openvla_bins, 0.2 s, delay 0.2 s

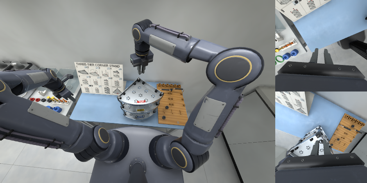R 22 -120 555, 0 55 84, 92 -34 22, 14. L -447 51 629, 0 55 84, 82 48 -31, 20. Base. Camera 784, 0 -55 -84

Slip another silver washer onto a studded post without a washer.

128 131 132 128 128 128 0 128 128 128 128 128 128 45 128 128 128
